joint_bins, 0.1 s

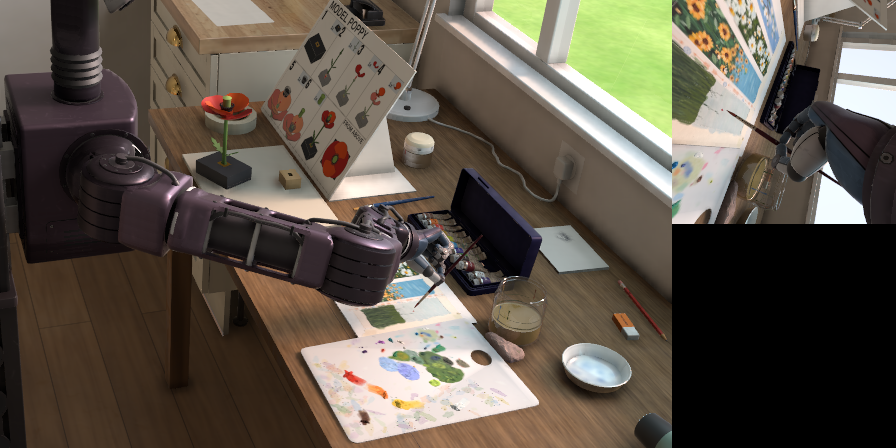R joints 85 38 -108 101 14 -47 27, 614 -100 80, 67 -38 -64, 50 86 1, 0, tips 15 31 91, 16 45 91, 6 37 58, -8 35 51, -18 34 46. Torso joints 571. Base. Camera -155 -1288 992, 37 78 -51, 92 -37 10

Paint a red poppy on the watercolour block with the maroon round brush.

128 128 127 127 127 128 129 2 128 128 128 128 128 128 128 128 128 128 128 128 128 128 128 128 128 128 128
